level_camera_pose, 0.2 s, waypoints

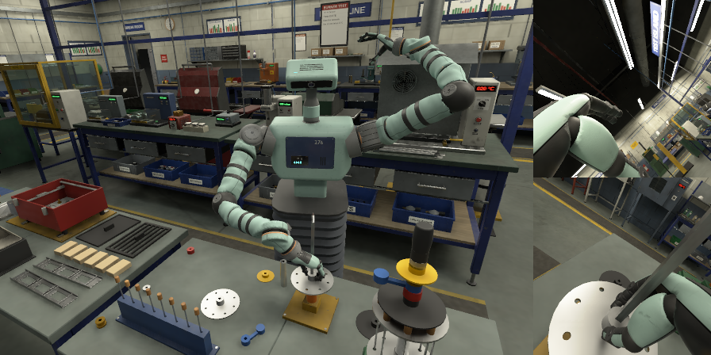R 117 665 766, 13 96 25, 89 0 -46, 20, tips 13 22 104, 20 53 105, 5 56 105. L 399 21 1313, -69 50 52, 38 87 -33, 81, tips 13 10 103, 18 -89 104, 3 -90 105. Base. Camera 812, -2 39 92, 100 4 0
R529666442513596525589500454020t500500500i500500500m500500500 L600505578431550552538587467081t500500500i500500500m500500500 B500500500

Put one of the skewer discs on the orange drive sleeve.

R529673442513596525589500454005t502520493i498491497m500490496
